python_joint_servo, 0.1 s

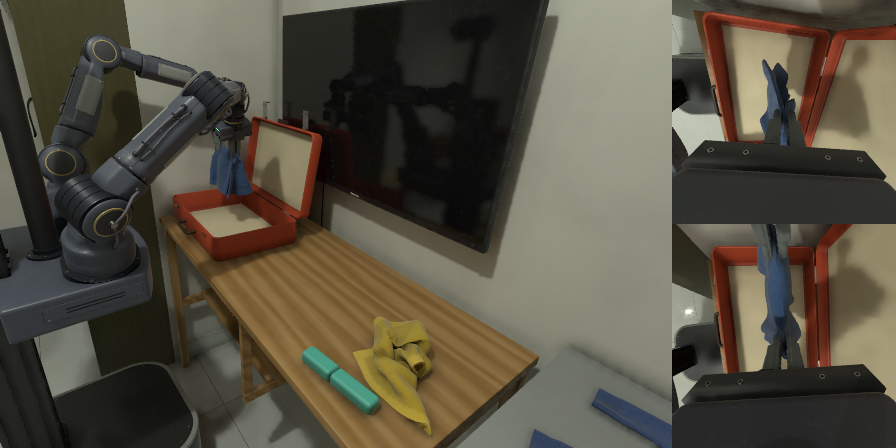R joints -16 52 38 64 -39 68 -36, 541 120 289, 15 33 -93, 99 -6 14, 7. L joints -13 27 -16 77 -8 69 87, 547 246 287, 13 -9 -99, 99 -5 14, 8. Torso joints 494. Base. Camera -46 -1067 581, 62 68 -39, 75 -66 6
right.servo_j([-0.271, 0.914, 0.668, 1.121, -0.673, 1.182, -0.629])
right.gripper.move(0.007)
left.servo_j([-0.222, 0.475, -0.280, 1.336, -0.136, 1.205, 1.511])
left.gripper.move(0.008)
torso.move(0.494)
base.move(0.000, 0.000, 0.000)

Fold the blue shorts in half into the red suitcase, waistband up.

right.servo_j([-0.271, 0.913, 0.669, 1.121, -0.673, 1.183, -0.629])
right.gripper.move(0.006)
left.servo_j([-0.223, 0.474, -0.280, 1.336, -0.137, 1.205, 1.512])
left.gripper.move(0.006)
